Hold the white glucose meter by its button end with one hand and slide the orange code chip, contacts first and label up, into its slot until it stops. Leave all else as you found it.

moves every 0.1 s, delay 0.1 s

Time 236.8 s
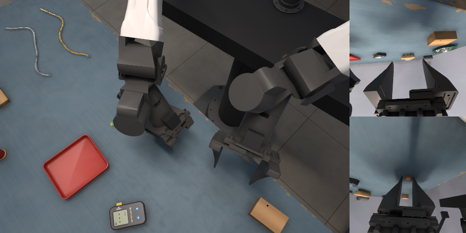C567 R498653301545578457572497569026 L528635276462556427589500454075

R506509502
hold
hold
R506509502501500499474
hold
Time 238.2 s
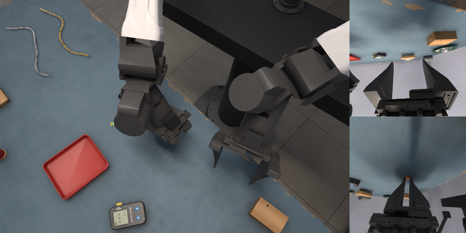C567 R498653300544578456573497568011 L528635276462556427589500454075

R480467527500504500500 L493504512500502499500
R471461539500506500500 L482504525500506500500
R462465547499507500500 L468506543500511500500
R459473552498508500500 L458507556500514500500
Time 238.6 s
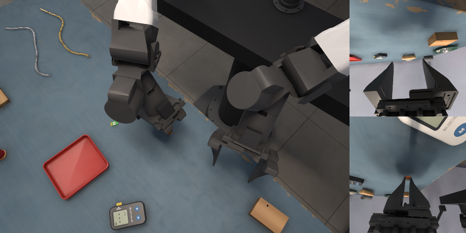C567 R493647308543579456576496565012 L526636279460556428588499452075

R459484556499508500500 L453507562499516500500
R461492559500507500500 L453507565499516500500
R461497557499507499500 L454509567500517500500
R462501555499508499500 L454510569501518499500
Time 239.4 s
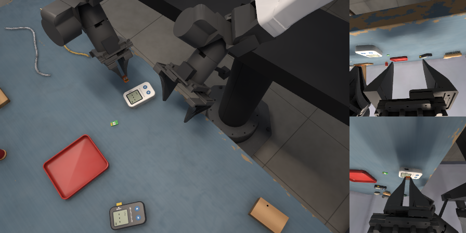C567 R463644343533579448587496550011 L493640322434556450561501421075

R495515508499502499500 L472508544500512498500
R499511503 L479507533500509498500
L488506521
hold
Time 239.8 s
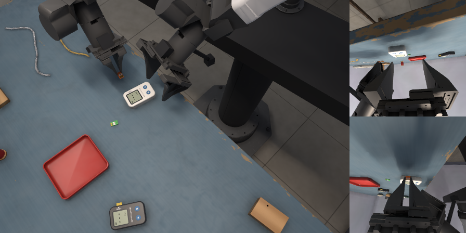C567 R460647346531578446588498548011 L483641336428556458551501414075

hold
hold
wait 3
L494506508499501501500
L490509511497501504500
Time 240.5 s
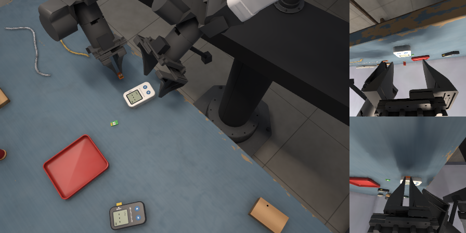C567 R460647346531578446588498548011 L482641337428556459550501413075

L489516509496501506500
L490522503495501508500
L492525498495500509500
L495526496494500509500
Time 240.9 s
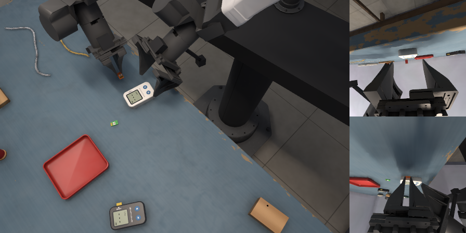C567 R460647346531578446588498548011 L478646339423547457549502413075

L497524497495500508500
L499520498496500506500
L501516498497500504500
L503512499497500502500
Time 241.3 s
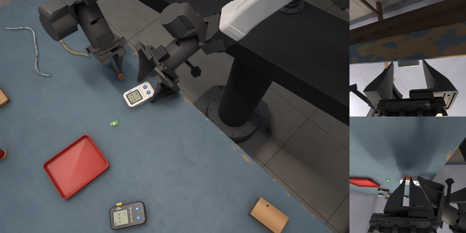C567 R460647346531578446588498548011 L476650338419538455550502413075

L503510500498501501500
hold
hold
L503509501499500498460
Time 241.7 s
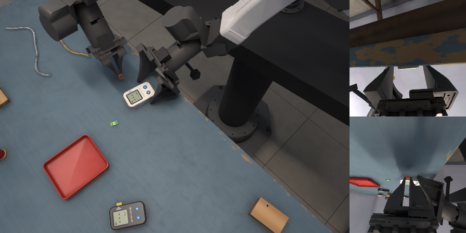C567 R460647346531578446588498548011 L476651337418535455549503413075

L504509501499500498460
L504509500499500498460
L504509500499500498460
L504509500499500498490
L504509500499500498490
L504509500499500498490
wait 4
R508508496500498497500
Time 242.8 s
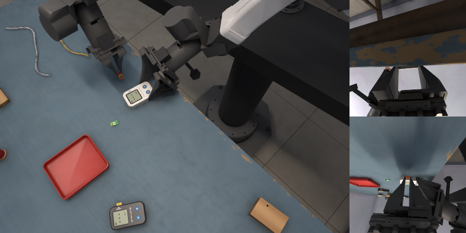C567 R460647346531578446588498548011 L476651337418535455549503413049

R513511491499496496500
R514513488498496496500
R514512487497496497500
R511509489497496497500
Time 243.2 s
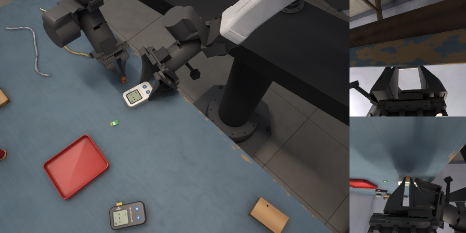C567 R464650343536576446586496551011 L476651337418535455549503413049

R509508493
R507507496499498498500
hold
hold
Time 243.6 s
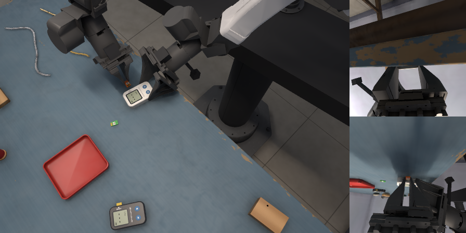C567 R465651341537575446585496553011 L476651337418535455549503413049

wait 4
R503504497500498500500
R501504495500496502500
R501503493499496503500
R500501491
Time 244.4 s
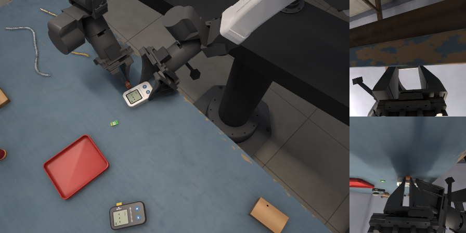C567 R466652341538576447584496554011 L476651337418535455549503413049

R500500490 L503508502499501499500
R500500490 L502508504
R500500492499499501500 L501507505500502499500
R500501493498499501500 L501506507
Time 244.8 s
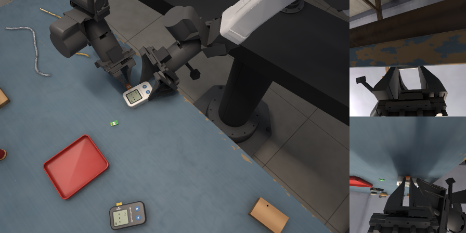C567 R466652339538575446583498556011 L476651338418535455549503413049

R501502493 L499504509501503500500
L497502510502504501500
R501503492498499500500 L496501512502504502500
L495500514
R501503492 L495499513502504502500
hold
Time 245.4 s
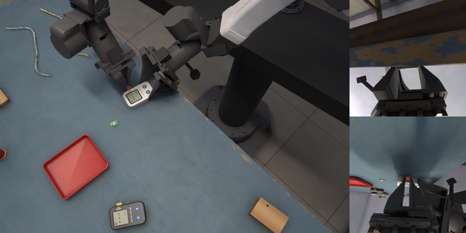C567 R466652338538575446583498556011 L476651338418535455549503413049

hold
R498498490496502502500 L497502515502505501500
R495494488495506504500 L498504516502506500500
R494492487495508505500 L500506516502506499500
R497492488497509504500 L500507516
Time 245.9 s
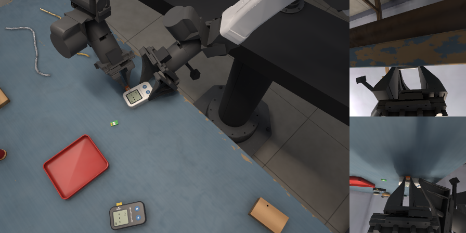C567 R466651337534575444586499551011 L476651338418535455549503413049

R501493490497507504500 L498504517503506501500
R505495491497506503500 L494499519504507503500
R506496489496502500500 L491494525505508504500
R507496485496499496500 L489491531506510506500
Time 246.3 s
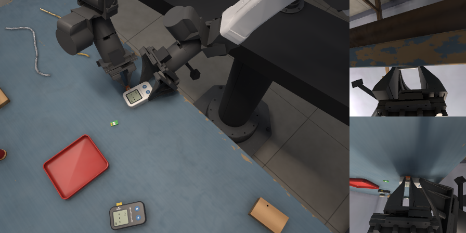C567 R467651337528577442591498542011 L476650338418535455549503413049

R509492481493496498500 L488490537507512506500
R511488476491495500500 L487490542508514506500
R511489473490494501500 L488491543508514506500
R509491474491495500500 L489493540507513505500
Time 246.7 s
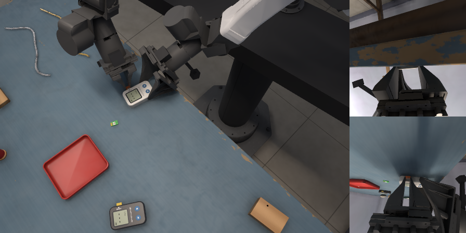C567 R467651337528577443591498542011 L476650339417535456548504412049

R503497486495497500500 L496500520503507501500
R498503498500500499500 L502508501500500498500
R497503500501501499500 L503509497499499497500
R498503500 L503508498
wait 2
R500503499501500499510
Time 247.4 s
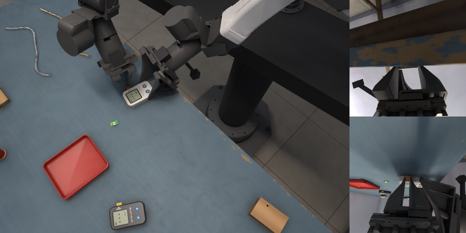C567 R467652337528577443591498541011 L476651338418535455549503413049

R500503499501500499509
L502508500499500498500
hold
R501503503499500497500 L502508499
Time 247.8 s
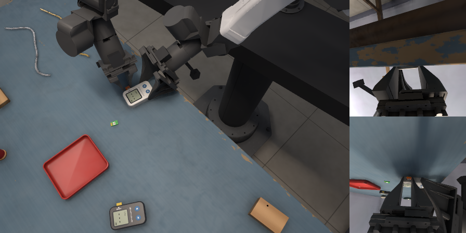C567 R466652337527578443591498541020 L476651338418535455549503413049

R499504507495499496500
R498506511493499495500
R498508514493499494500
R498507511495500495500
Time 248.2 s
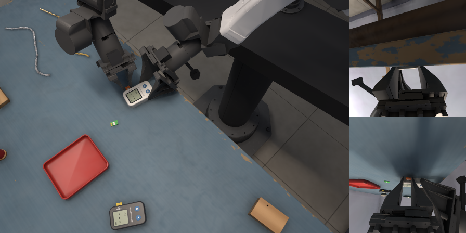C567 R465653339530574440591497542020 L476651338418535455549503413049

hold
hold
hold
R501504503499500499487
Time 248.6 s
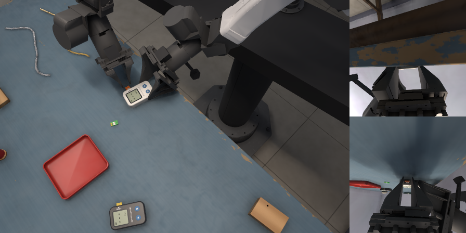C567 R464653341532571437591496542020 L476651338418535455549503413049

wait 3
R503504503
R503502500501499500500
R504500497501499501500 L502508501
R505499493500498501500 L500506507501502499500
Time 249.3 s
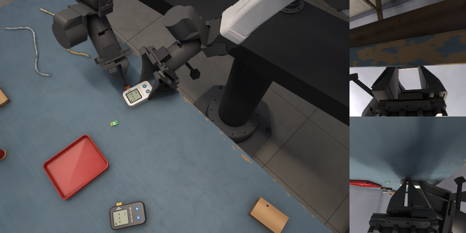C567 R464653340532570436591497542004 L476651338418535455549503413049

R507497488498497500500 L497503515502505500500
R509494483495496499500 L494500524504508502500
R509491478493495499500 L492497533506512503500
R511488474491494499500 L489494543508515505500
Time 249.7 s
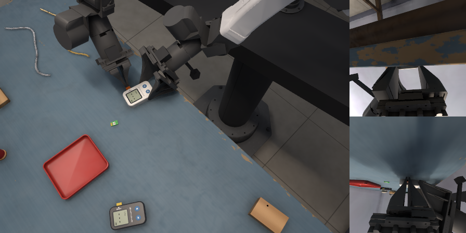C567 R466653339533570437590496543004 L476650338417535456548503412049

R513484470488492499500 L487491554510519506500
R514481466486491498500 L485487564512522508500
R516478463484490498500 L484484574513525509500
R517475460482489497500 L483480582514528510500
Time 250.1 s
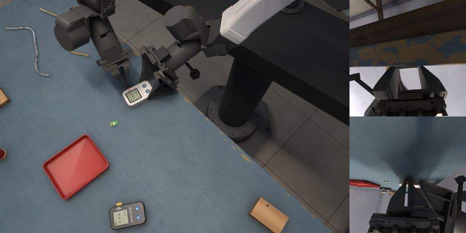C567 R467653338534570437590496543004 L475650339416534457547504412049

R519472458480487497500 L482478590516531511500
R520471458 L482477591
R518473460481488498500 L483479587516530511500
R511481471486492499500 L488487564512522507500
R503490483492496499500 L493497538507513503500
R499494494496498500500 L499504516503505500500
R496496504499500500500 L504509498499499498500
R492491508499501501500 L505510495499498497500
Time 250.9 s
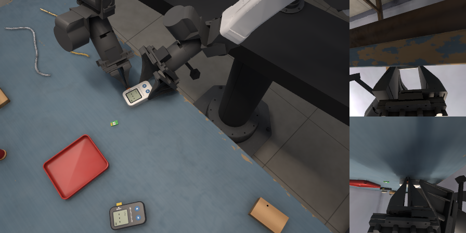C567 R466653339533570437590496543004 L476651339417535456548503412049

R489485510
R489475512
R491470512
R493473507
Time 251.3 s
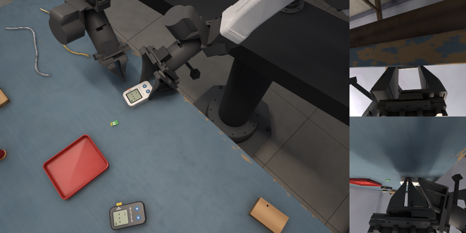C567 R463649343532571437591496542004 L476651338418535454549502413049

hold
hold
hold
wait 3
R498493498498500501530 L503509500500501498526
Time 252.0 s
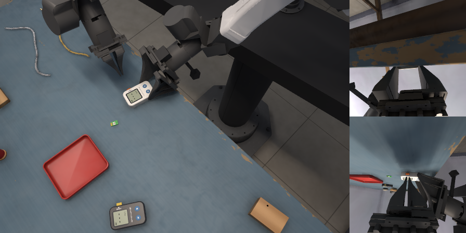C567 R462645344532571437591496542004 L476651338418535454550502413049

hold
hold
hold
R497490501 L505501503
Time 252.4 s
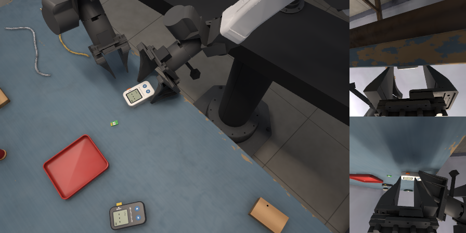C567 R462645344532571437591496542034 L476651337418535454550502413075

R494483506 L507486508500501500500
R491471513 L515469511501500500500
R486458519 L523452516501500501500
R483450522 L527444517
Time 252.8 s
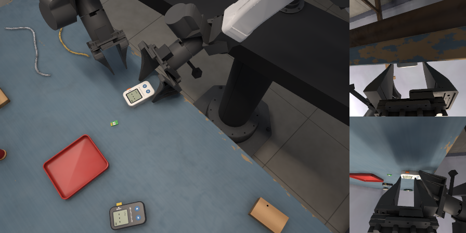C567 R461642347532571437591496542034 L478648339418536454549502413075

R483450523 L528447516
R487456520 L526459512
R491466515 L522472509
R494475509498501501500 L517483506
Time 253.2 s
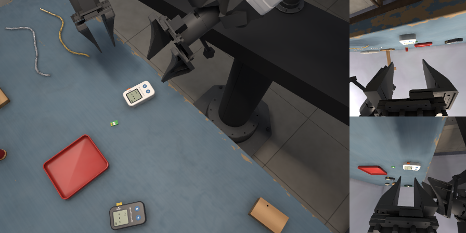C567 R455627355532571437591496542034 L487630345417534455549504413075

R496484504
hold
hold
hold
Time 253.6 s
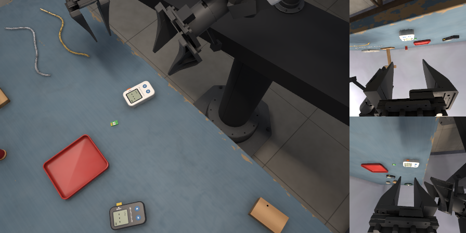C567 R455623357532571437591496541034 L489628346418535455549503413075

hold
hold
hold
hold
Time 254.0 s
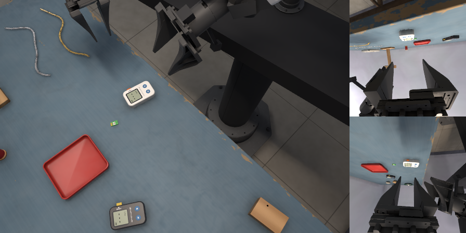C567 R455623357532571437591496541034 L489628346418535455549503413075

hold
hold
hold
hold
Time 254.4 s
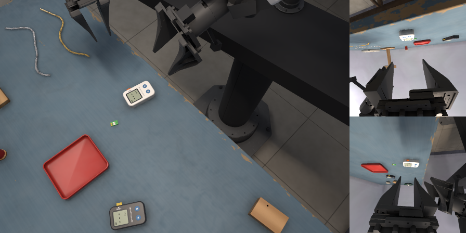C567 R455623357532571437591496541034 L489628346418535455549503413075

hold
hold
hold
hold
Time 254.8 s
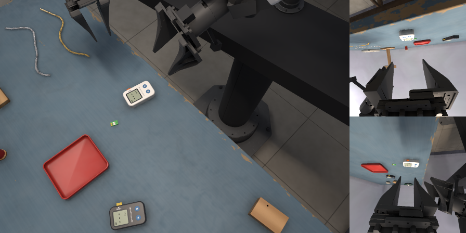C567 R455623357532571437591496541034 L489628346418535455549503413075

done
